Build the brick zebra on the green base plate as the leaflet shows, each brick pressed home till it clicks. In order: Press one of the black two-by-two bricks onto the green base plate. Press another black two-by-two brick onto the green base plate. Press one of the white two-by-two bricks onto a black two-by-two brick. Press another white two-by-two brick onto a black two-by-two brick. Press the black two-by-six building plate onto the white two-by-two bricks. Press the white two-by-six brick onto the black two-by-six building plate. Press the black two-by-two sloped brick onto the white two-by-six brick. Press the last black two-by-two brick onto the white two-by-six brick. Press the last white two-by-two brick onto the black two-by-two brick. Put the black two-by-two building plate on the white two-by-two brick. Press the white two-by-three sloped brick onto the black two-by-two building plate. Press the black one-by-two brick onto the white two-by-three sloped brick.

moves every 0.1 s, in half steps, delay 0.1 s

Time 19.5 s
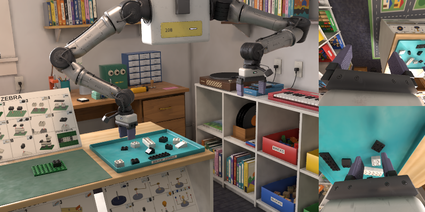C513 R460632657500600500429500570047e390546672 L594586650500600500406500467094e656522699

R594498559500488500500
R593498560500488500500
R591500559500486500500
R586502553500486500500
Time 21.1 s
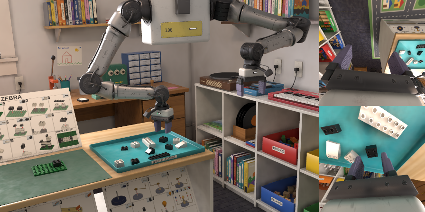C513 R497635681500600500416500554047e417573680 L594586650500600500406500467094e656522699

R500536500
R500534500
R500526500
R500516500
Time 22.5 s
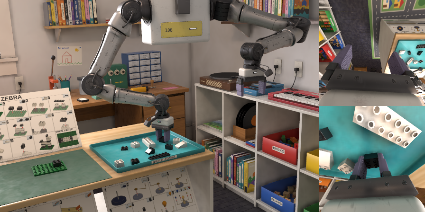C513 R497645681500600500415500553031e419574681 L594586650500600500406500467094e656522699

hold
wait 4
R500486500
R496470499
R482456490500502500500
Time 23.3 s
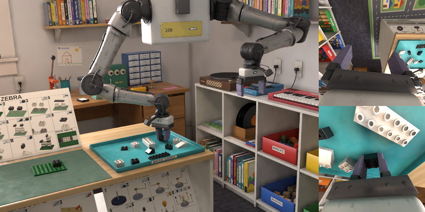C513 R497643681500600500415500553031e418574681 L594586650500600500406500467094e656522699

R463446477500506500500
R440454461500510500500
R421470451501510501500
R410484445501510501500
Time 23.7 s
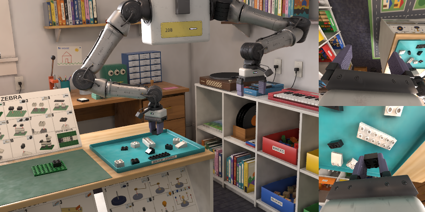C513 R487633674500600500418500557031e410568677 L594586650500600500406500467094e656522699

R409492444500510500500
R410498445500512500500
R410502445500512500500
R409502444499510501500
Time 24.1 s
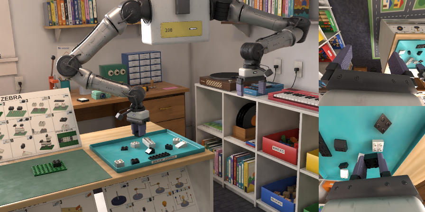C513 R467631662500600501423500564031e395552672 L594586650500600500406500467094e656522699

R409502444499510501500
R409502444500512500500
R410502445500512500500
R411502444500510500500
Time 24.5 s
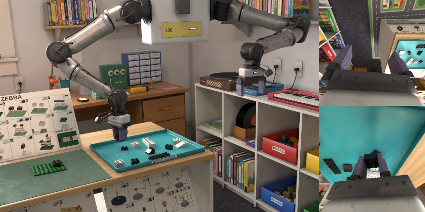C513 R447632650500600500429500570031e386537669 L594586650500600500406500467094e656522699

R411502444500510500500
R409500444500510500500
R409500444500510500500
R410502445500512500500
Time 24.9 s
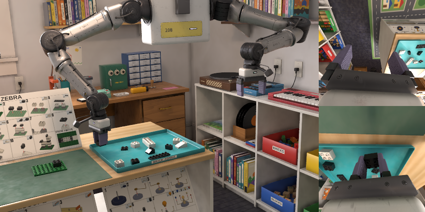C513 R427632638500600501434500576031e382525666 L594586650500600500406500467094e656522699

R411502447499512501500
R411502444499510501500
R410502443500510500500
R409502444500512500500
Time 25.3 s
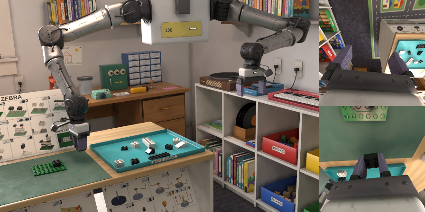C513 R408633626500600500441500581031e380520664 L594586650500600500406500467094e656522699

R410502445499512501500
R411502447499510501500
R411504447500510500500
R417506450500510500500
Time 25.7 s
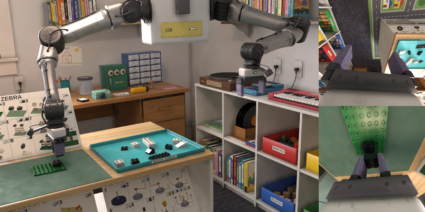C513 R388633614500600500448500586031e381521663 L594586650500600500406500467094e656522699

R430506457499510501500
R454510470499510501500
R473514484
R489512494501504501500
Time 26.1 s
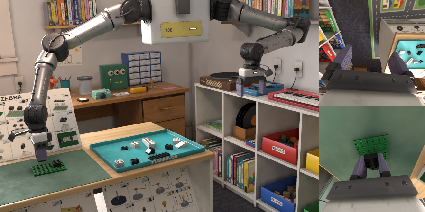C513 R375635605500600500455500589031e385529661 L594586650500600500406500467094e656522699

R497508500
R500504500500500500500
R500502500
hold
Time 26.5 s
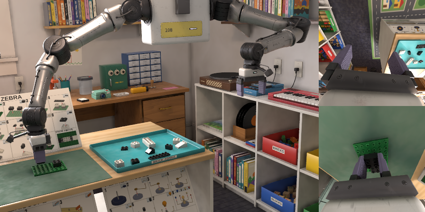C513 R374636605500600500456500590031e386532661 L594586650500600500406500467094e656522699

hold
hold
R500510500
R499520501
R501524501
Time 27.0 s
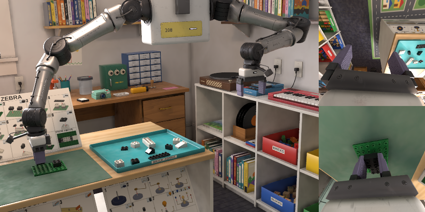C513 R374638605500600500456500590031e387532660 L593586650500600500406500467094e656522699

R501522501
R500516500
R500512500
R499508499
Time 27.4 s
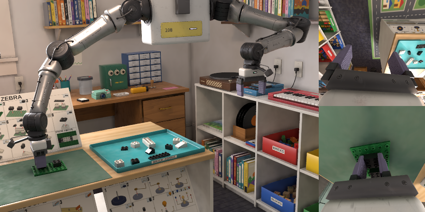C513 R374642605500600500456500590031e390537660 L594586650500600500406500467094e656522699

R499508499
R501514501
R504518504
R504516504
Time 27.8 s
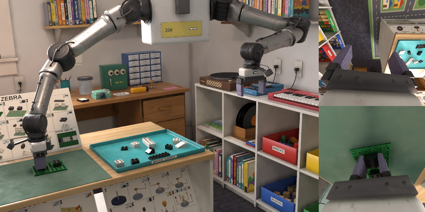C513 R373644605500600500456500590031e391539660 L593586650500600500406500467094e656522699

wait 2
R503508503
R501502501500500500516
hold
R500500500
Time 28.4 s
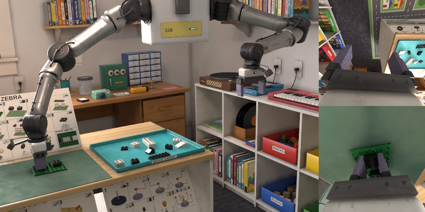C513 R373644605500600500456500590031e391539660 L593586650500600500406500467094e656522699

hold
hold
R500500500
hold
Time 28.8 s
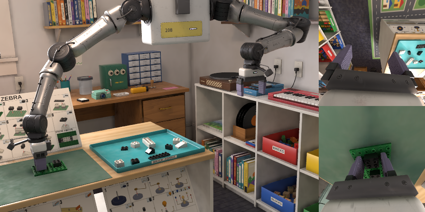C513 R374644605500600500456500590047e391539660 L594586650500600500406500467094e656522699

hold
R501486501
R506472500
R528462500
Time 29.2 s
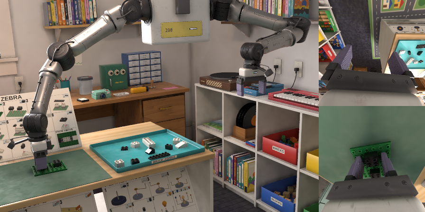C513 R374642605500600500456500590047e390538660 L594586650500600500406500467094e656522699

R561460502
R588470506
R600482508
R609490508
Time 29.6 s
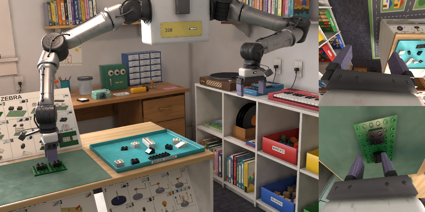C513 R388634606500600500456500590047e385528661 L594586650500600500406500467094e656522699

R610494507
R612496505
R610498507
R609498508
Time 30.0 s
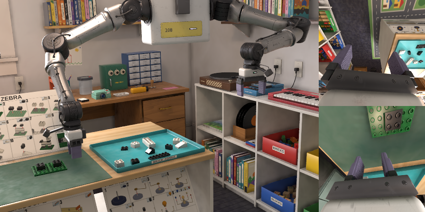C513 R412633607500600500456500590047e386529660 L594586650500600500406500467094e656522699

R607498507500498500500
R610498507
R609498505
R599502507
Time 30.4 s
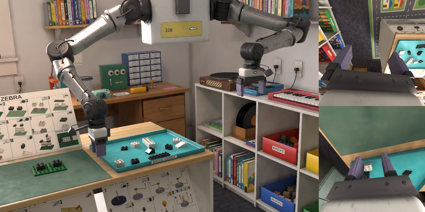C513 R436632609500600500455500589047e391536657 L594586650500600500406500467094e656522699

R585504506
R558510505
R533514502
R511510500
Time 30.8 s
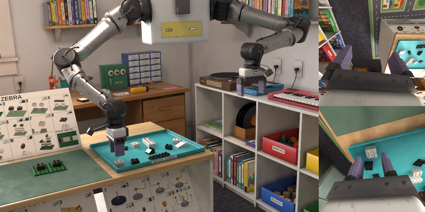C513 R452634610500600500455500589047e398545655 L594586650500600500406500467094e656522699

hold
hold
R499510501
R497522500
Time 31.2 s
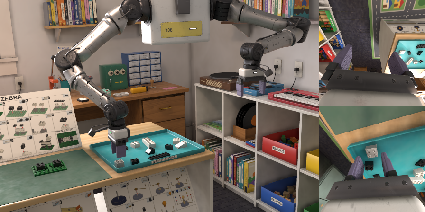C513 R453635610500600500455500589047e399546655 L594586650500600500406500467094e656522699

R497534500
R499538499
R500534500
R500524500500502500500
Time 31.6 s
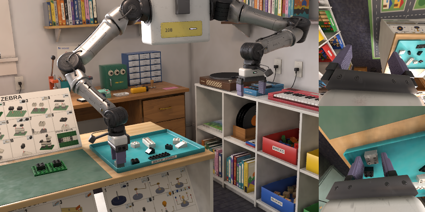C513 R452642610500600500455500589047e402550655 L594586650500600500406500467094e656522699

R500516500
R500510500500500500500
hold
hold
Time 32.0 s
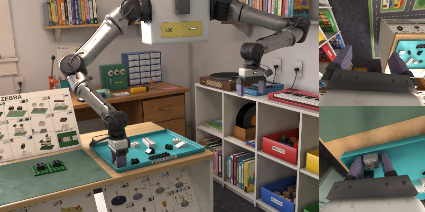C513 R453646610500600500455500590047e404552655 L594586650500600500406500467094e656522699

R499498499500500500460
R499500499500500500460
R500500500500500500460
R500500500500500500460
R500500500500500500466
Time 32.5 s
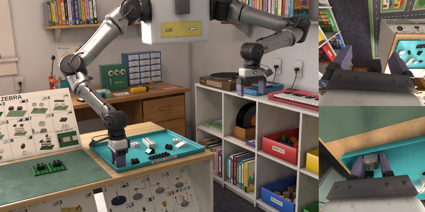C513 R452645610500600500455500590034e404552655 L594586650500600500406500467094e656522699

hold
R500500500
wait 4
R500486500
R494470500
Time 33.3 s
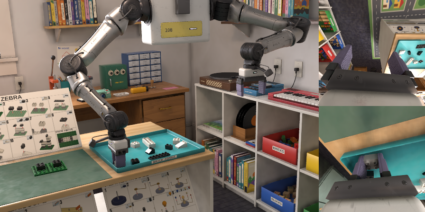C513 R452645610500600500455500590031e404552655 L594586650500600500406500467094e656522699

R473454498
R448448495
R419456495
R400470495
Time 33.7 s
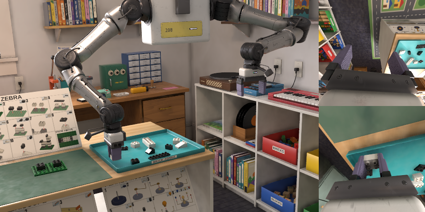C513 R447636609500600500455500590031e397545656 L594586650500600500406500467094e656522699

R390482493
R387492493
R387496493
R387496493
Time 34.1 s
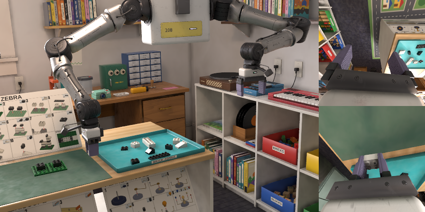C513 R424632608500600500455500590031e388532659 L594586650500600500406500467094e656522699

R387496493
R388498492
R388500492
R390502493500498500500
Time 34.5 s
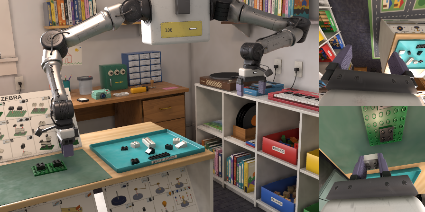C513 R396631606500600500456500590031e384525661 L594586650500600500406500467094e656522699

R400510495
R417518495
R448524498
R475526500
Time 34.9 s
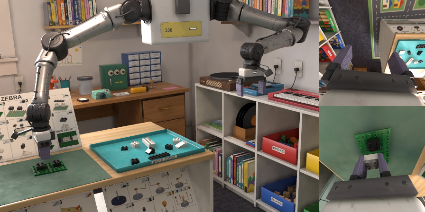C513 R377633605501600500455500589031e385528661 L594586650500600500406500467094e656522699

R492520500
R499512499
hold
hold
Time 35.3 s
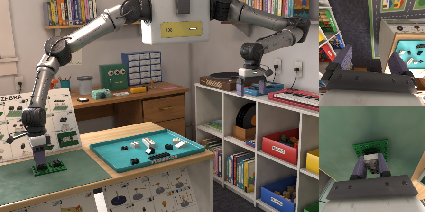C513 R373637605500600500455500589031e387533661 L594586650500600500406500467094e656522699

R501500501
hold
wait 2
R500504500
R501508501
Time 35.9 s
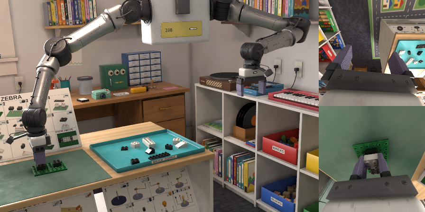C513 R374638605500600500455500589031e387533661 L594586650500600500406500467094e656522699

R500508500
R499508499
R501514501
R504518504
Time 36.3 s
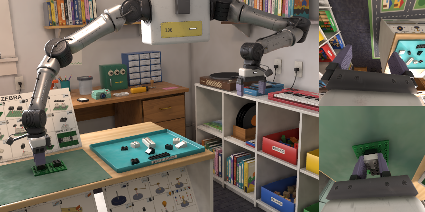C513 R373639605500600500455500589031e388535661 L594586650500600500406500467094e656522699

R504518504
hold
hold
R503508503
R501502501500500500516
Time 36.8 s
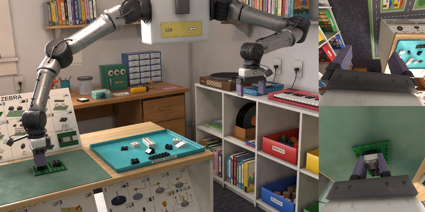C513 R373640605500600500455500589031e389536661 L593586650500600500406500467094e656522699

hold
hold
hold
R500500500
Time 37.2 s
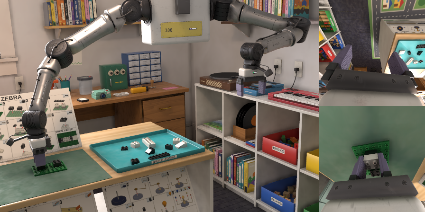C513 R373640605500600500455500589037e388536661 L594586650500600500406500467094e656522699

hold
hold
hold
R500488500
